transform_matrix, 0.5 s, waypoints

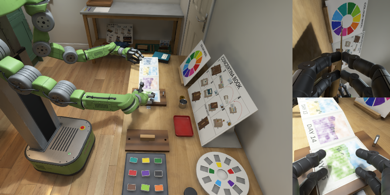R 721 4 848, 22 84 -50, 97 -26 1, 50, tips 18 -33 147, 18 33 146, -18 33 147, -18 -33 146. L 633 338 886, 93 -35 -4, 1 -7 100, 0, tips 19 6 145, 18 -6 146, -18 -7 146, -18 5 146. Base. Camera 817 -756 1539, -9 73 -68, 99 15 3
right matrix: 0.124 0.967 0.224 0.721 0.485 -0.256 0.836 0.004 0.865 0.005 -0.501 0.848; gripper: 0.050; thumb: 0.018 -0.033 0.147; index: 0.018 0.033 0.146; middle: -0.018 0.033 0.147; ring: -0.018 -0.033 0.146
left matrix: 0.355 0.011 0.935 0.633 0.933 -0.072 -0.353 0.338 0.064 0.997 -0.036 0.886; gripper: 0.000; thumb: 0.019 0.006 0.145; index: 0.018 -0.006 0.146; middle: -0.018 -0.007 0.146; ring: -0.018 0.005 0.146
base: 0.000 0.000 0.000

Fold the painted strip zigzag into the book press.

right matrix: 0.126 0.967 0.222 0.720 0.488 -0.255 0.835 0.004 0.864 0.004 -0.504 0.843; middle: -0.018 0.033 0.146; ring: -0.018 -0.032 0.146
left matrix: 0.355 0.025 0.934 0.637 0.914 -0.219 -0.342 0.314 0.196 0.975 -0.101 0.920; thumb: 0.019 -0.007 0.138; index: 0.018 0.007 0.141; middle: -0.018 0.013 0.135; ring: -0.018 -0.012 0.138
